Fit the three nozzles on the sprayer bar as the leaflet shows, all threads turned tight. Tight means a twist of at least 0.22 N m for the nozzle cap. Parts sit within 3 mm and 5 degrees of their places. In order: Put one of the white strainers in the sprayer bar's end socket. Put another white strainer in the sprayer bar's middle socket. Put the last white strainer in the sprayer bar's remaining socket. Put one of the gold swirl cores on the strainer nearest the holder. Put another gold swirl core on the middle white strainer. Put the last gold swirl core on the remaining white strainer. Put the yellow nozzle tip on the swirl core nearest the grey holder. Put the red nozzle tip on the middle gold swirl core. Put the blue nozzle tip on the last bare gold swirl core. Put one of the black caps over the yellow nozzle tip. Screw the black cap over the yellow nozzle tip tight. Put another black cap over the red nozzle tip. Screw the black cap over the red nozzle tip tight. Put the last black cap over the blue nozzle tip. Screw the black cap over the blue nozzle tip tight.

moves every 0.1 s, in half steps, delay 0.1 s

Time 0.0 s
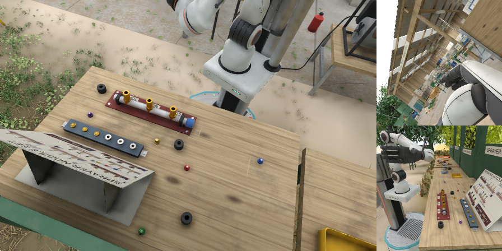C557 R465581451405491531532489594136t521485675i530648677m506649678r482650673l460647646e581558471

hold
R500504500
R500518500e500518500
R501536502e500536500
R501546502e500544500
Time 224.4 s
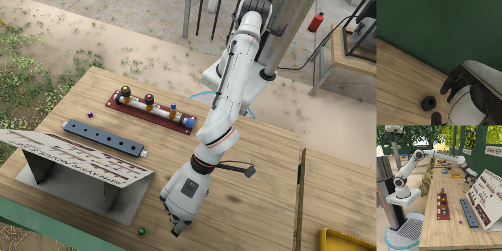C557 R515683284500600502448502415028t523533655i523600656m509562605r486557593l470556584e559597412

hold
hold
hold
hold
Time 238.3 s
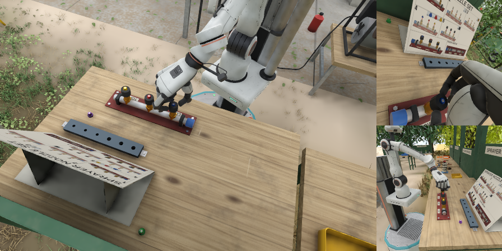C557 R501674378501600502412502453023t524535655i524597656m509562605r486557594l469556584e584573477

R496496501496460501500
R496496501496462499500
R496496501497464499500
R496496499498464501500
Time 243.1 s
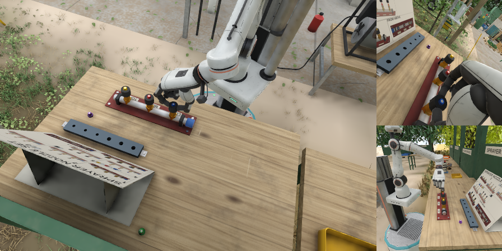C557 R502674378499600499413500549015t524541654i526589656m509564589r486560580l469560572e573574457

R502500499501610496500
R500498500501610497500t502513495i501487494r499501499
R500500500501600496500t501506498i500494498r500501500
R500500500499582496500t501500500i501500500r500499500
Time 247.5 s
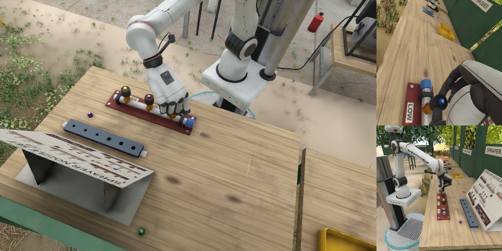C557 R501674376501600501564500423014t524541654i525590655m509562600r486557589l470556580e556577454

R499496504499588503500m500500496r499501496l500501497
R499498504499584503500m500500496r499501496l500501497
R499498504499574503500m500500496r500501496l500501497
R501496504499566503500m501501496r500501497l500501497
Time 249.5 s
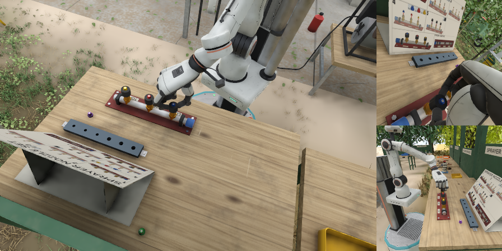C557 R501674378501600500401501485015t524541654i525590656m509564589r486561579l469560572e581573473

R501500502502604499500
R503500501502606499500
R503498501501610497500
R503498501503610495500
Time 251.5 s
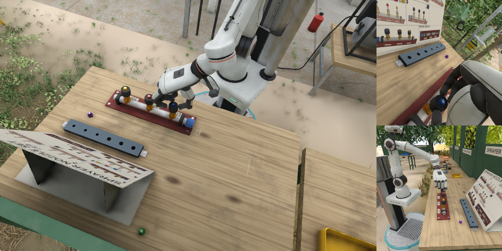C557 R501674378501600502400501495023t523536654i524597656m509562605r486558590l470555582e579573470

R499498503496440499500r500500503
R498498501496450501500
R498496501498456501500
R498498501497460499500
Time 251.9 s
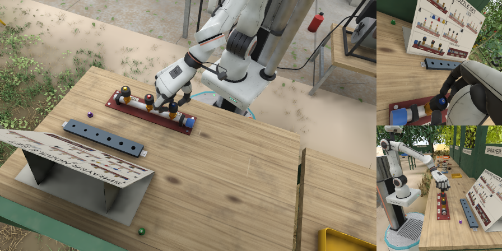C557 R501674378501600501414501449022t523536654i524598656m509562605r486557593l470555584e584573477

R498498501497462499500
R498498501497462499500
R498498501497464499500
R498498501497464499500
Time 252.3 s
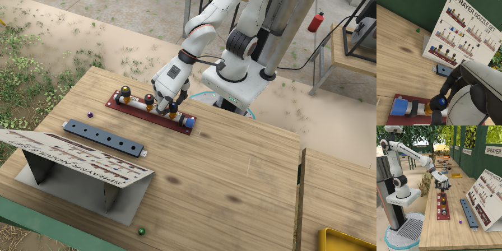C557 R501674378501600501433502425022t523536654i524598656m509562605r486557594l470555584e585573476

R498500501497460499500
R498498501497460499500
R499498498497456499500
R499498498499450498500
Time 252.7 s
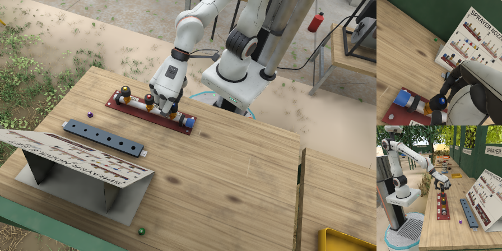C557 R501674377501600501458501409022t523536654i524598656m509562605r486557594l470555584e583573473

R499498498499442498500
R499498498499436498500
R499500498499430496500
R499500498499420496500
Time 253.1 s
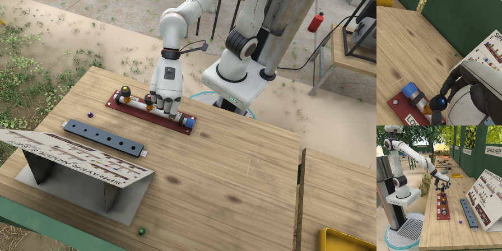C557 R501674377500600501500501400022t523536654i524598656m509562605r486557594l470555584e575573467

R500500500499412498500t500502500i500498500
R502500499501418497500t501505500i501495500
R502500499501430496500
R500500500501460496500i501495500
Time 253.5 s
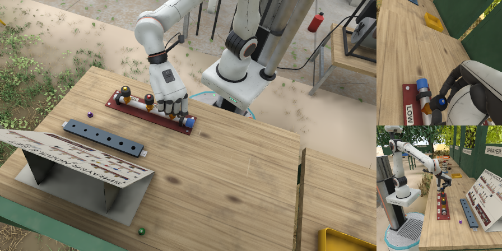C557 R501674377499600500558500419019t524538655i524595656m509562605r486557594l470555584e559576457

Rt499497500i500495500
R500498500501498497500t499499499i500498499
Rt500505498i501494497m500500497r500500497l501501498
Rt501512496i502489495m500499495r500500496l501501496
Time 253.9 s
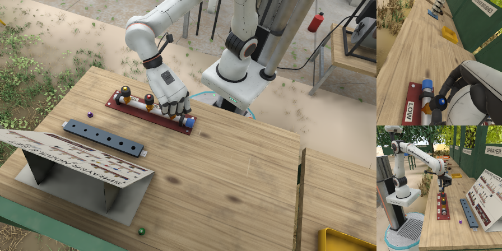C557 R501674376501600500572499431017t524538654i524592657m509562605r486557594l470555584e554578453

R501498502500504500500t501508497i502491496r500500496
R501498504500526500500t500505499i501494498m500500495r500500496l501501496
R501496504500552500500i501494497m500500495r500500496l501501497
R501496504500572500500t501507498i501493497m500500496r500501496l501501497
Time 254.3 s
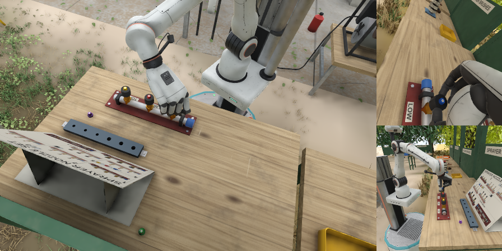C557 R501674376501600500566499425014t524540654i525590656m509561600r486558589l470556580e556577454

R499498504498586501500t502509497i501491496m500500496r500501496l500501497
R499498504498586501500t502510496i501490496m500500496r499501496l500501497
R499496504499578503500t502511496i502489495m500500496r499501496l500501497
R501496504499570503500m500501497r499501497l500501497
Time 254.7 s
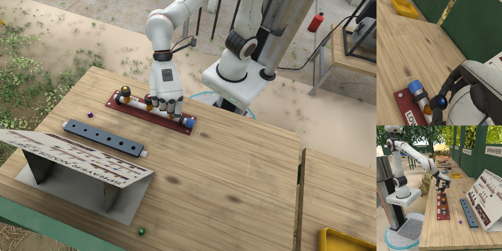C557 R501674377502600501521500402014t523541654i525590656m509561594r486558584l470558576e570573464

R501496504497560503500t502513496i502486495m500501497r500501497l500501498
R501496504499554504500m500502498r500502498
R501498504501548504500
R501498504501546502500
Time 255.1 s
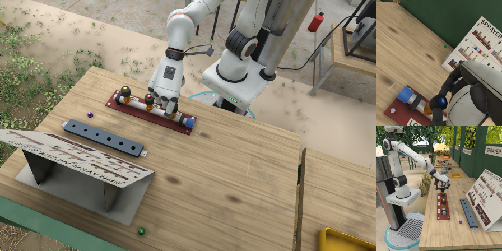C557 R501674377502600500467501406014t523541654i525590656m509563590r486560580l469559573e581573471

R501498504499542503500
R501498502499538503500
R501498502501536502500
R501498504501536502500
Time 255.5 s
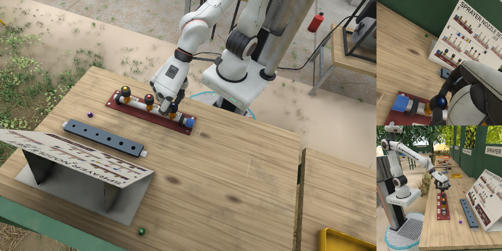C557 R501674377502600500439501421014t523541654i525590656m509563589r486560580l469559572e585573476

R501498504501538502500
R501498502500540500500
R501498502502542499500
R501498504502548499500
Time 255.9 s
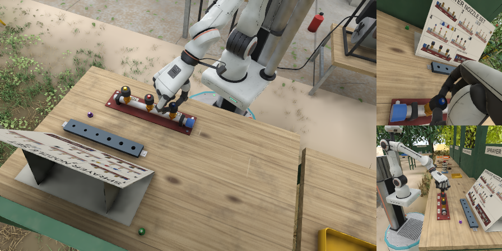C557 R501674378502600500419501442014t524541654i525590656m509563589r486560580l469559572e585573477

R501498504501554502500
R501498502501560502500
R503498501502576499500
R503500503502590499500
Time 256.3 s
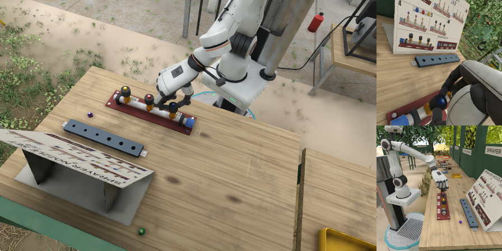C557 R501674378501600499402501479014t524541654i525590656m509563589r486560580l469559572e582573474

R503500501502600499500
R503498501502602499500
R503500501503606497500
R503500501503610497500
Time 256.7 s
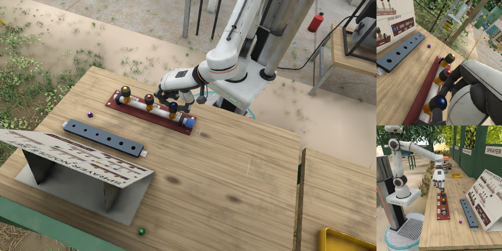C557 R502674378500600499413500549015t524541654i525589656m509563589r486560580l469559572e573574457

R503500501501610497500
R501500502501610497500i502488495
R500500500501600496500t501507498i501494498
R500500500499580496500t501500500i500501500
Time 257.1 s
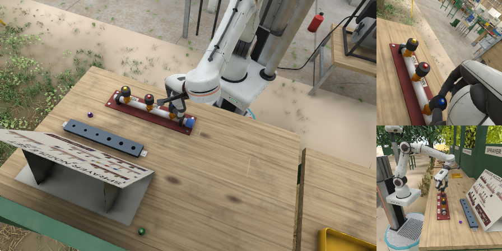C557 R502674378499600500477499597015t523540654i525589656m509563589r486560580l469559572e561581436

R501500502499536496500t501499500
R499500504499478496500t500499500i500501500
R499500504499432498500t500498500i500502500
R499498504499404498500t500497500i500503500
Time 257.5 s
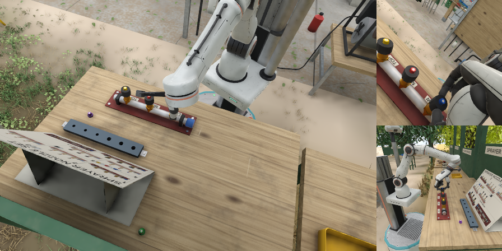C557 R502674378500600501503499600018t524538655i524591657m509563589r486560580l469559572e557584432

R499498504499390498500t499495499i499506499m500499506r500497504l500500503
R499496504498390501500t500497500m500499508r500497509l500499505
R499498503498392501500t501500500m500500509r500500507l502495506
R501498502498394501500t501502500m500500508r500500504l501497507
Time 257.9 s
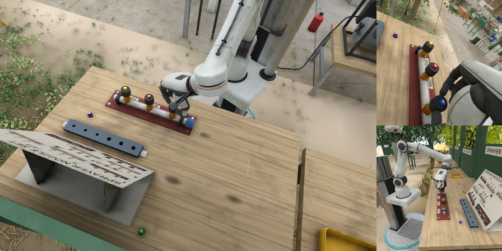C557 R502674378501600501433500574025t523534654i524597656m509562595r486558584l469559575e568576447

R499498503498394501500t500502500m500499507r500500503l500500504
R499496503496398501500m500499505r500500503l500501504
R500496500496404501500r500500503
R500496500496422501500r500500503
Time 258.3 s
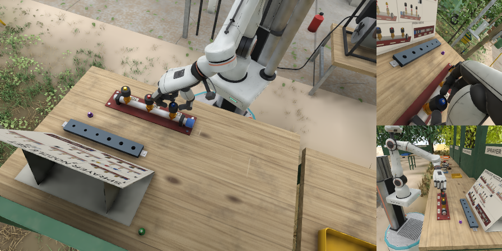C557 R501675378502600502400502504023t524536654i524598656m509562604r486558590l469556582e578573468

R498498501496434501500l501499501
R498498501496444501500r500499502
R499496503496454501500
R498496501496458499500
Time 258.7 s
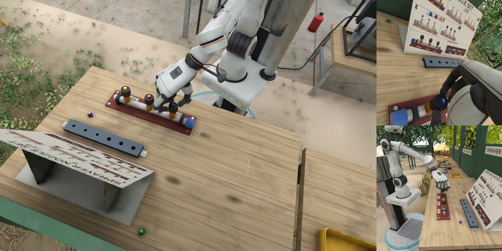C557 R501675378501600502412502453023t524536655i524598656m509561605r486558593l470555584e584573476

R498498501497460499500
R496498501498462501500
R496496501498464501500
R498498501497464499500
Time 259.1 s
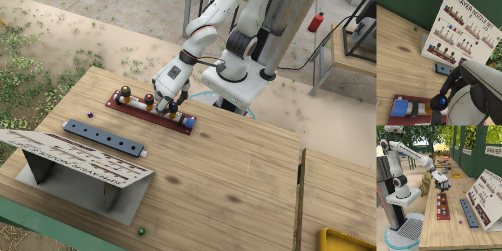C557 R501675378501600502428502431023t524536655i524598656m509561605r486557594l470555584e585573477

R497498499497462499500
R497498499497460499500
R497498499497458499500
R498498501497454499500
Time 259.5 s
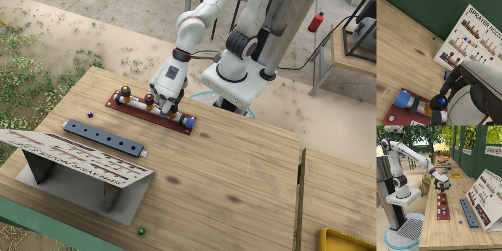C557 R501674377501600501455501411023t524536655i524598656m509561605r486557594l470555584e584573474

R498498501497448499500
R499498498499440498500
R499500498499434498500
R499500498499426498500
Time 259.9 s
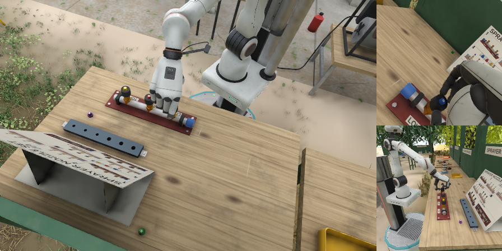C557 R501674377500600500493500400023t524536655i524598656m509561605r486557594l470555584e577573468

R500498500499414498500
R500498500501414497500t501505500i501495500
R500500500501426496500
R500500500501444496500i500495500
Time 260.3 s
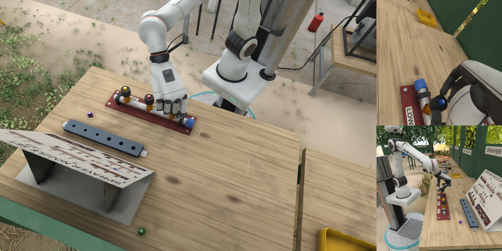C557 R501674377499600500550500414021t524537655i524596656m509561605r486557594l470555584e562575458

R500500500501472497500t499498500i500495500
R500500500t499497500
Rt499500499i500499499
Rt500507497i501495497m500500497r500501497l500501497
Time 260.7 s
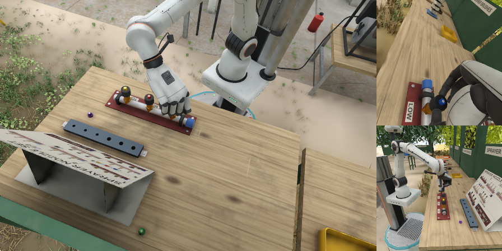C557 R502674376501600499571499430017t524538655i524591657m509561605r486557594l470555584e555577453

Rt501513496i502490495m500499495r500500496l501500496
Rt501513496i502488495r500500496l501501496
R501498502500520500500t501513496i502487495m500500495r500500496l501501496
R499498503500548500500m500500495r500500496
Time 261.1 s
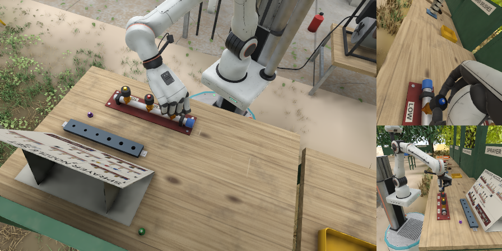C557 R501674376501600500571499429013t524541654i525590655m509561601r486557590l470556581e555578453

R499498503500570500500m500500496r500501496l500501497
R499498504500586500500m500500496r499501496l500501497
R499498504499588503500m500500496r499501496l500501497
R499498504499578503500
